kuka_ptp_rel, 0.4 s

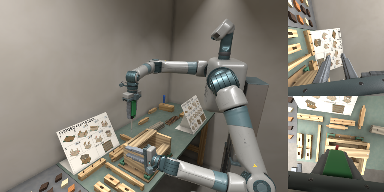R joints 92 -3 -95 82 90 -87 106, 575 143 371, 4 -2 -100, -36 -93 1, 42. L joints -26 27 12 119 85 -19 34, 515 359 260, 94 -32 -11, 10 -4 99, 34. Torso joints 929. Base. Camera 223 1070 823, 27 -91 -31, -96 -28 1

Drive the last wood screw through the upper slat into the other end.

R: PTP_REL {A1 -1.64, A2 -5.58, A3 -0.37, A4 -5.44, A5 0.26, A6 0.90, A7 -0.41}
R: GRIP(31.5)
L: PTP_REL {A1 0.08, A2 -0.07, A3 -0.06, A4 0.22, A5 -0.96, A6 -0.07, A7 0.85}
